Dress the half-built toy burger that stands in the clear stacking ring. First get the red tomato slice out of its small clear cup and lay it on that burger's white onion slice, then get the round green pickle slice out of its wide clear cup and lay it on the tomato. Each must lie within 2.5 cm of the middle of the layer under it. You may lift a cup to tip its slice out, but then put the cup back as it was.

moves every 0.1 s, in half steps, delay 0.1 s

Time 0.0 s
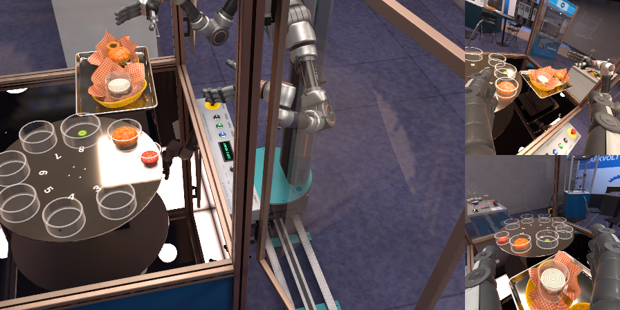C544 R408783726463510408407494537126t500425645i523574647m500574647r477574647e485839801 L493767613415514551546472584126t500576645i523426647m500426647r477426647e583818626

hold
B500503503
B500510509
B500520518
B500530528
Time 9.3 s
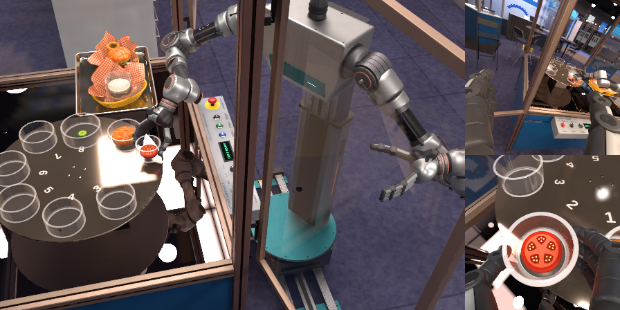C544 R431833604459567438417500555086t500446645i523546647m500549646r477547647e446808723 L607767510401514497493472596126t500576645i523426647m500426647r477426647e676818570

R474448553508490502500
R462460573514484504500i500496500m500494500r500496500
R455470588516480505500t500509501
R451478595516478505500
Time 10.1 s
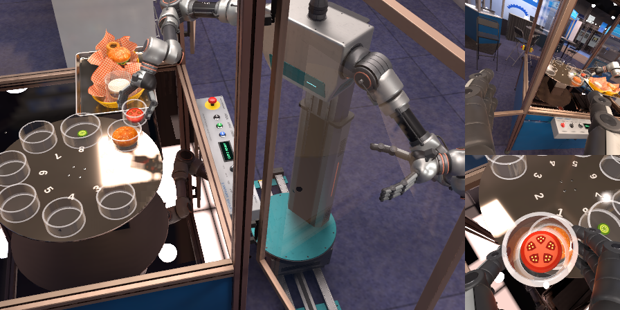C544 R415818635469576443407486533086t500445645i523546647m500549646r477547647e445779753 L607767510401514497493472596126t500576645i523426647m500426647r477426647e676818570

R450492596516478505500
R449494598516478505500
R449492598517478507500t500511500i500495500m500493500
R450492596519480506500
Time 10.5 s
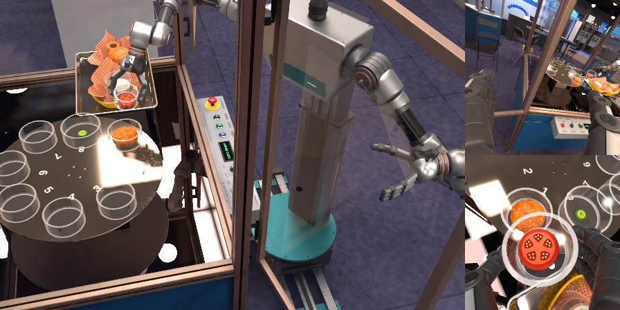C544 R404816656474581448403479514086t500445645i523546647m500549646r477547647e452766766 L607767510401514497493472596126t500576645i523426647m500426647r477426647e676818570

R451494595519480506500
R450496596517478507500
R450494596517478507500
R450494596519478506500
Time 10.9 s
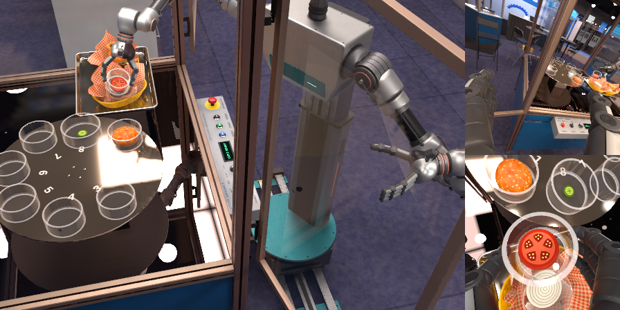C544 R394815675478586454403474498086t500445645i523546647m500549646r477547647e457759772 L607767510401514497493472596126t500576645i523426647m500426647r477426647e676818570

R450496596519478506500
R450498596517480507500
R451498595517480507500
R455498588517480507500
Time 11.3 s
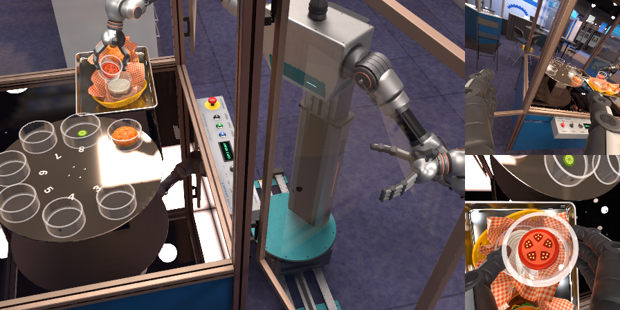C544 R382814699481591462407471477086t500445645i523546647m500549646r477547647e460756775 L607767510401514497493472596126t500576645i523426647m500426647r477426647e676818570

R461498576515484506500
R472500554511488503500t500510501
R482500535508492502500
R491500516
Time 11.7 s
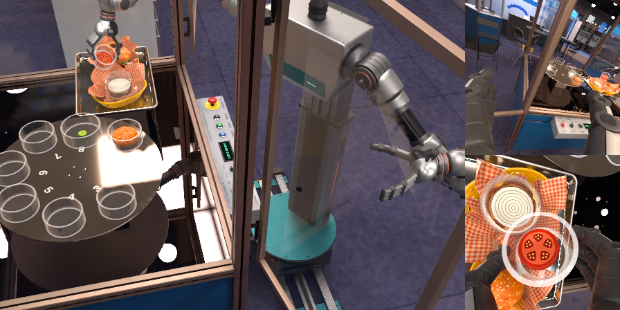C544 R374814715482593469412471462086t500445645i523546647m500549646r477547647e459756774 L607767511401514497493472596126t500576645i523426647m500426647r477426647e676818570

hold
R502498499
R502498499
hold
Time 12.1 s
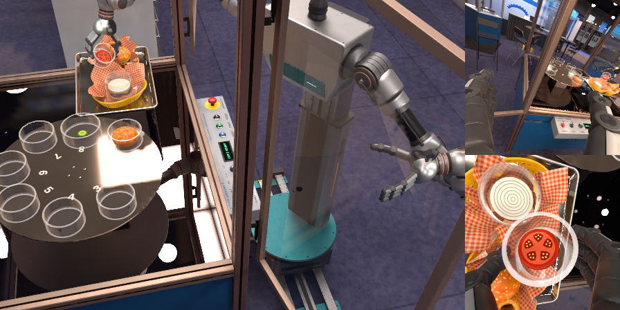C544 R372814717482594470413471460086t500445645i523546647m500549646r477547647e459756774 L607767510401514497493472596126t500576645i523426647m500426647r477426647e677818570

R500500500501500502500
R501500497505500504500
R504502495507500508500
R505504493512500514500e507498508
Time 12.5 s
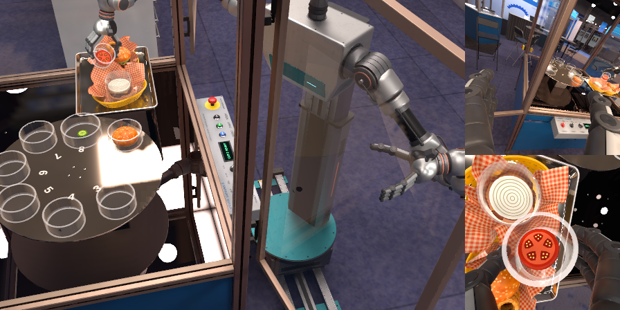C544 R372814717480594473413470460086t500445645i523546647m500549646r477547647e459756774 L607767510401514497493472596126t500576645i523426647m500426647r477426647e676818570

R509506491518500517500e507502508
R509506488521500523500e506498506
R511508487525500525500e505494504
R511508487526500527500
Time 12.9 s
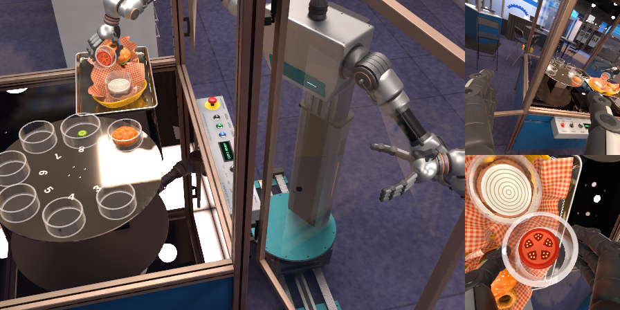C544 R374816715467593486418464455086t500445645i523546647m500549646r477547647e461756776 L607767510401514497493472596126t500576645i523426647m500426647r477426647e677818570

R511504487526500527500
R511504487526500527500
R512506489526500527500
R510506490523500526500
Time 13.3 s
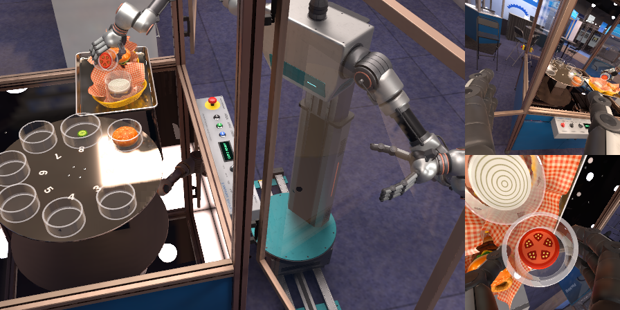C544 R376817713449586504426458447086t500445645i523546647m500549646r477547647e461755776 L607767510401514497493472596126t500576645i523426647m500426647r477426647e676818570

R510506490523500526500
R510508490524500523500
R510508490520500521500
R510506490518500520500
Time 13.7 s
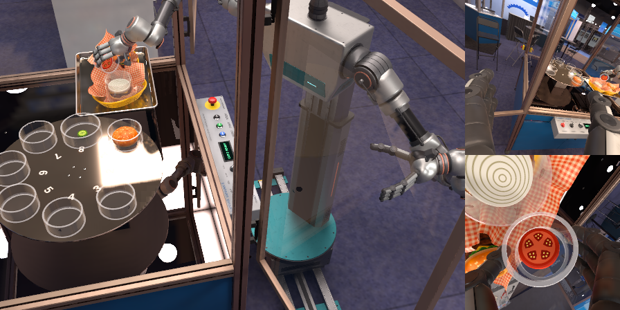C544 R378819711434573518434455440086t500445645i523546647m500549646r477547647e458759774 L607767510401514497493472596126t500576645i523426647m500426647r477426647e676818570

R509506491517500518500
R509506491518500517500
R510504493518500517500
R510504493517500518500
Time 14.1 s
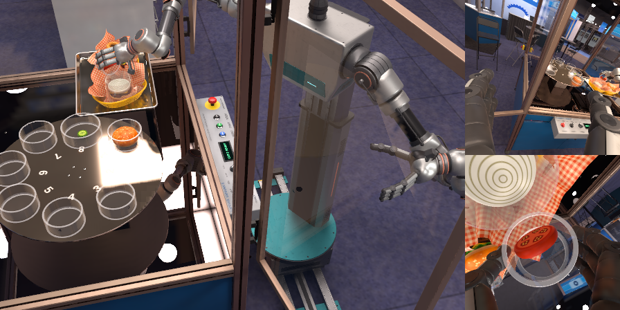C544 R379819710426562526440455434086t500445645i523546647m500549646r477547647e456764771 L607767510401514497493472596126t500576645i523426647m500426647r477426647e676818570

R509504491516500516500
R507504492516500516500
R506504494515500515500
R505502497510500510500
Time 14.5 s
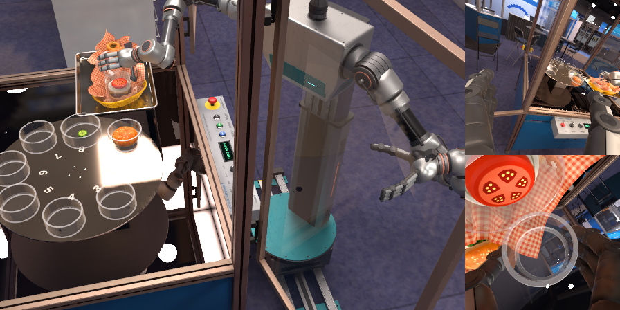C544 R381820708418547533446456428086t500445645i523546647m500549646r477547647e453770767 L607767510401514497493472596126t500576645i523426647m500426647r477426647e676818570

R503502496506500506500
R502500499
hold
hold
hold
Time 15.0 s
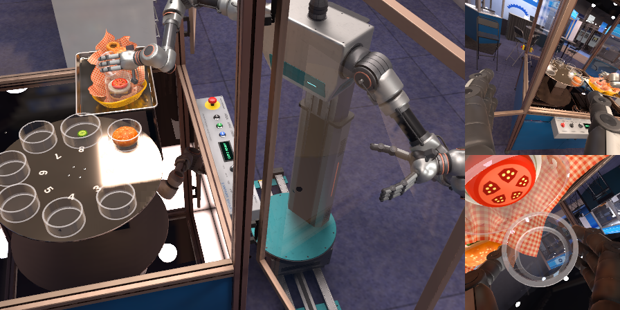C544 R382820708416542535448457427086t500445645i523546647m500549646r477547647e452772766 L607767510401514497493472596126t500576645i523426647m500426647r477426647e676818570

R498496501498500496500
R496490502493500492500
R494482506488500486500
R491476509481500481500
R495476503474502478500
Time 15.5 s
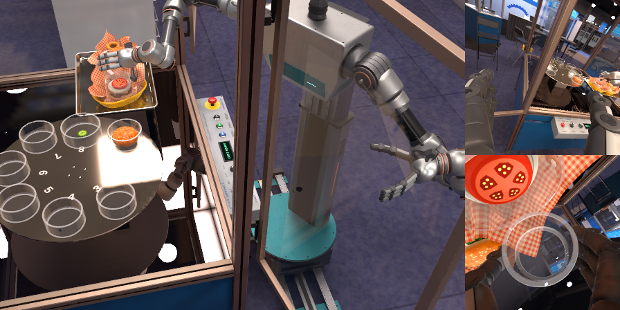C544 R381819708418547533446456428086t500445645i523546647m500549646r477547647e453769767 L607767510401514497493472596126t500576645i523426647m500426647r477426647e676818570

R499474494471504477500
R509480475471506480500
R520488453470508482500
R530494434469512485500
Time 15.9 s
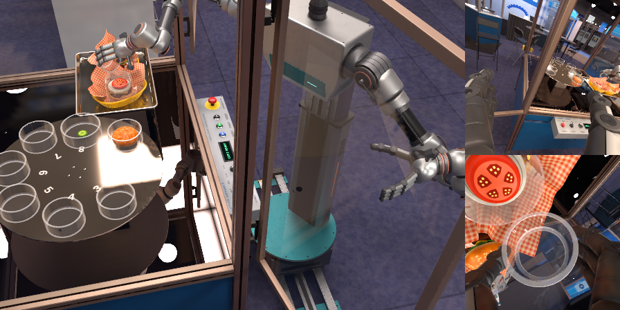C544 R380814707428565524437453438086t500445645i523546647m500549646r477547647e455763770 L607767511401514497493472596126t500576645i523426647m500426647r477426647e676818570

R536496424468514488500
R538498420467516489500
R539500422467516489500
R538498423467516489500
